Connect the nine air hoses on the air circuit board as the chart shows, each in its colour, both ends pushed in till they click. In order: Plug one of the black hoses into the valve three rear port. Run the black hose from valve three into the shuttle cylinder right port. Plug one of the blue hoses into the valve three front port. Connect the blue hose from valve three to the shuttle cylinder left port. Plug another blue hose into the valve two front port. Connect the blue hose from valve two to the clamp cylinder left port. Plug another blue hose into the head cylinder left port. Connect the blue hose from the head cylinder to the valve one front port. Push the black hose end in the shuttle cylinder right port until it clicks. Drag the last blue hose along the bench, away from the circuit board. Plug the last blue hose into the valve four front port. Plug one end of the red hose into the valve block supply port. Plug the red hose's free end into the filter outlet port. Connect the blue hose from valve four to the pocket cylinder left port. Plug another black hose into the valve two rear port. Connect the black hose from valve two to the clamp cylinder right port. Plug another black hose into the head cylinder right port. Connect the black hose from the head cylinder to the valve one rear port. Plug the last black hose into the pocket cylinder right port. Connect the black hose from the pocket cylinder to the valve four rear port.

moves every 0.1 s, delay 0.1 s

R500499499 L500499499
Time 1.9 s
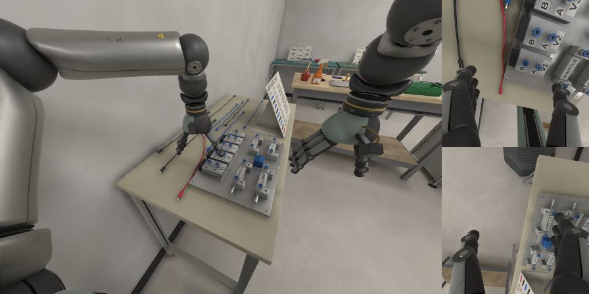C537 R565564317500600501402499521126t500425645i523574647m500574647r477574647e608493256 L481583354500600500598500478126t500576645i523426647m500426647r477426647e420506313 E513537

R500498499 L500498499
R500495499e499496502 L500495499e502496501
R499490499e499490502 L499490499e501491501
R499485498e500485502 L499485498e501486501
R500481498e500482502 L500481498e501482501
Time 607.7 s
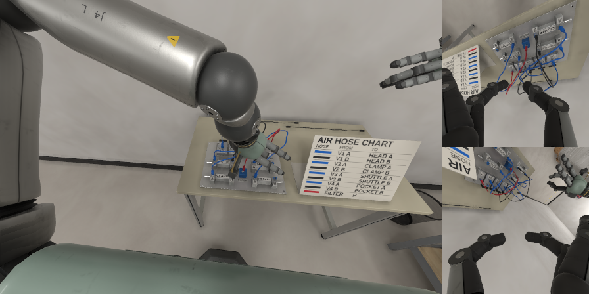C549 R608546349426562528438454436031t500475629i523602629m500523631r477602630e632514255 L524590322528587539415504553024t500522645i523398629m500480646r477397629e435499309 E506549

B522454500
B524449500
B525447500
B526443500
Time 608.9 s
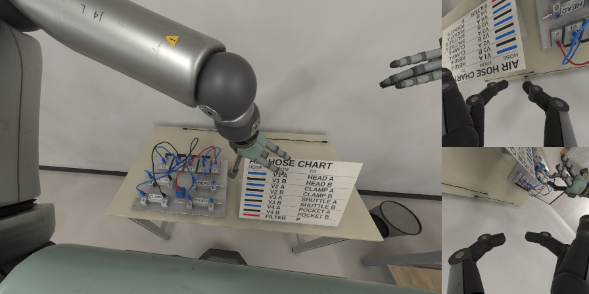C549 R608546349426561527438454436031t500475629i523602629m500523631r477602630e630514254 L523590322528588539415504553024t500522645i523398629m500480646r477397629e432498308 E506549

B529438500
B529439499
B528440499
B527442500
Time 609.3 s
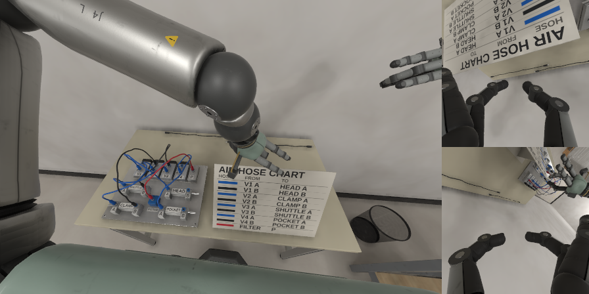C549 R608546349426561528438454436031t500475629i523602629m500523631r477602630e630514254 L523590322528588539415504553024t500522645i523398629m500480646r477397629e432498308 E506549

B525446500
B523449500
B522452500
B521456500
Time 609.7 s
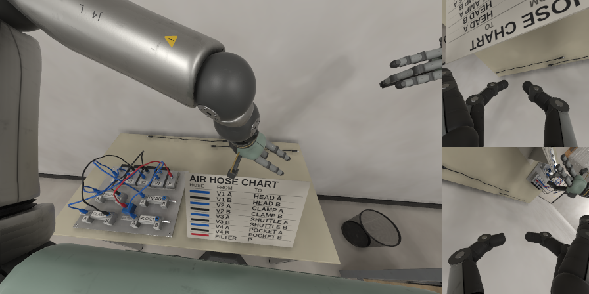C549 R608546349426561527438454436031t500475629i523602629m500523631r477602630e630514254 L523590322528588539415504553024t500522645i523398629m500480646r477397629e433498308 E506549

B519460500
B517464500
B515468500
B513473500
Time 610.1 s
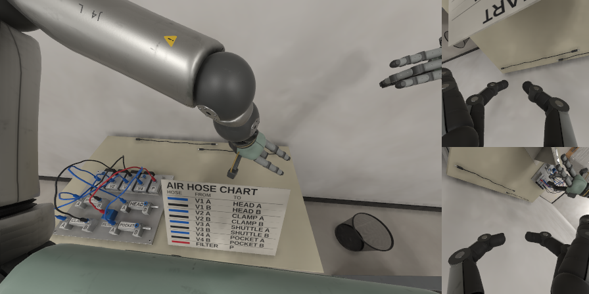C549 R607546349426561527438454436031t500475629i523602629m500523631r477602630e631514254 L523590322528588539415504553024t500522645i523398629m500480646r477397629e433498309 E506549

B510478500
B508483500
B506487500
B503493500
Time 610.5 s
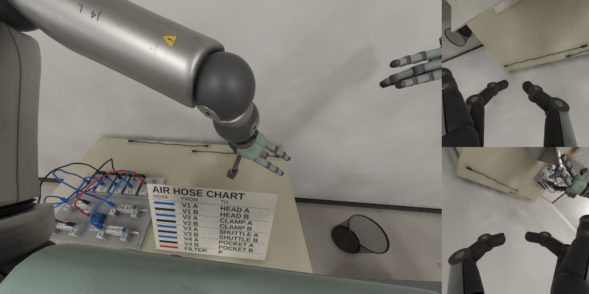C549 R607546349426561527438454436031t500475629i523602629m500523631r477602630e632514255 L523590322528588539415504553024t500522645i523398629m500480646r477397629e434498309 E506549

hold
hold
hold
hold
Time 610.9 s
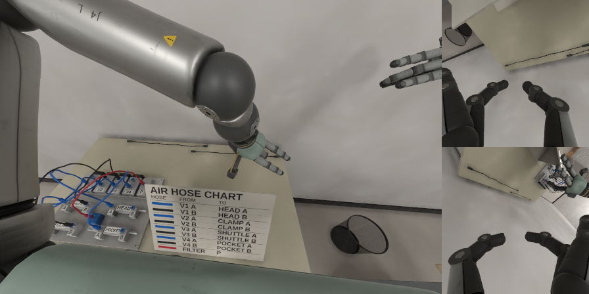C549 R608546349426561528438454436031t500475629i523602629m500523631r477602630e634514255 L523590322528588539415504553024t500522645i523398629m500480646r477397629e436498310 E506549

hold
R498507501500499497500t500501500m500499500 L497498502498498498500t500502500m500498500
R495515504500499494500t500504500m500496500 L492495505496495496500t500503500m500497500
R490528508501497489500t500504499i500499501m500494498r500499500 L483490510492491493500
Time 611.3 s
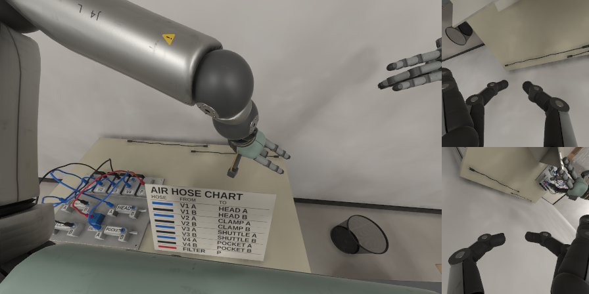C549 R608548349427563527438455436030t500475629i523602629m500523631r477602630e633514256 L523590323529588539415505552024t500522645i523398629m500480646r477397629e435499310 E506549

R487540512501495485500t500501500i500501500m500499500r500500499 L477486515488488490500
R486549515501494482500m500499500r500501499 L474484519486485487500
R486554516501493480500t500504498i500497502m500493497r500499501e494508524 L472483520484484486500
R487555516501491481500t500500501i500499500m500499500r500501500e492511529 L472483520484484487500
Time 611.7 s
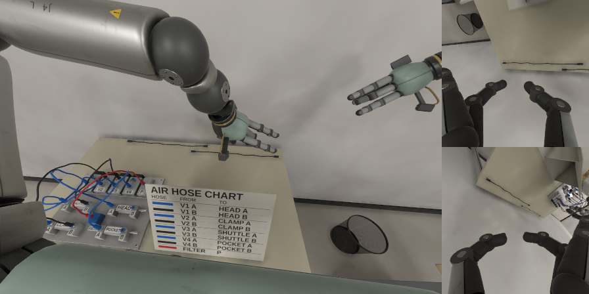C549 R603567356442578523434472430025t500477629i523603629m500520630r477602629e633515260 L514584330537589529409528530030t500525645i523398629m500477646r477397629e417505310 E506549

R488556516501489481500t500501500m500499500e488510533 L473482520484484487500
R488555516500488482500t500500501i500502498m500503502e485511535 L474483520484484487500
R487555516500488483500e481512538 L473483520484484486500
R487556517500486484500i500505496e478516540 L472483520484483486500
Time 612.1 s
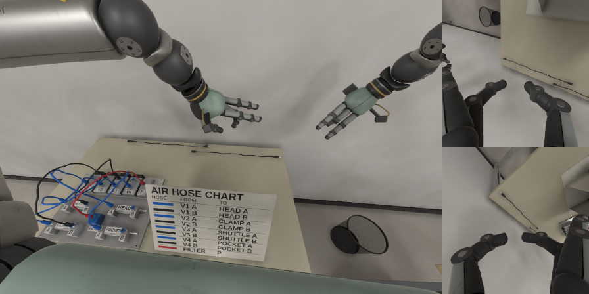C549 R599589362460590516440487421021t500479629i523598633m500517630r477603629e628520273 L505577337547586519412547503030t500525645i523398629m500477646r477397629e397514305 E506549

R486556517499485484500 L471482520484484487500
R487555517499485485500e471521541 L472482520484484487500
R488555516499484487500e469525539 L472483521485484486500
R488557516499483488500e465531539 L471482521485484486500
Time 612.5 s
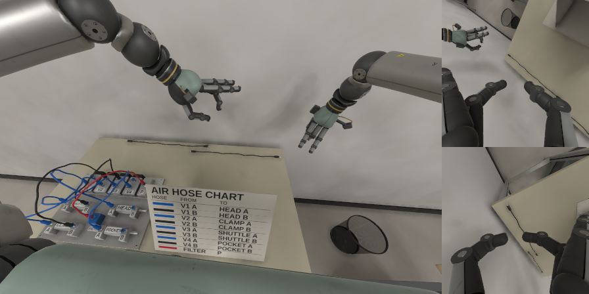C549 R594618371481598507460499408022t500479629i523601631m500518630r477603629e618527290 L492569348562578512429561465030t500525645i523398629m500477646r477397629e385522298 E506549

R488556516499483488500e461533537 L471481521484484485500
R489554515498484490500e458537534 L473481520485484486500
R490551513498486492500e459540529 L475485517488486488500
R493547509499490494500e465538521 L482488512491490491500
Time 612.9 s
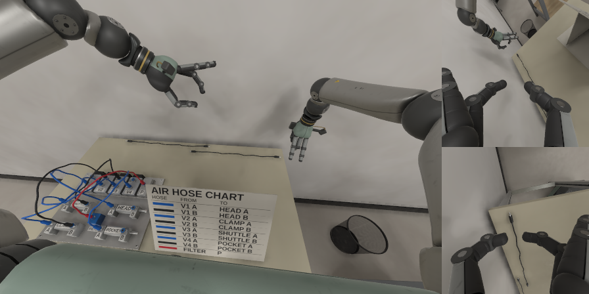C549 R589642378496600501484500401022t500479629i523602630m500519630r477603629e602541305 L480561357574566512454563437030t500525645i523398629m500477646r477397629e376529292 E506549

R497538504500494497500e476534512 L490492507494494495500e497503498
R500526501501497499500e486526506 L497495502498497498500
R501515499 L501497499500499499500
R501507498
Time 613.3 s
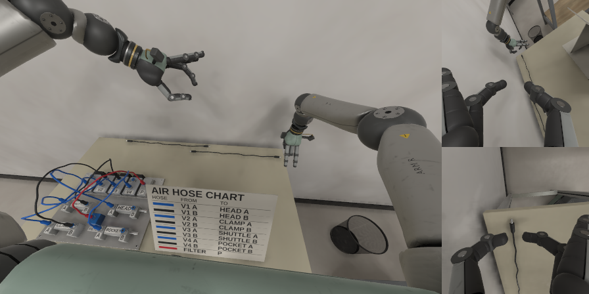C549 R588657380500600500492500400022t500479629i523602630m500519630r477603629e592554310 L476558360578562513464561429030t500525645i523398629m500477646r477397629e374531289 E506549

hold
hold
L500500499
hold
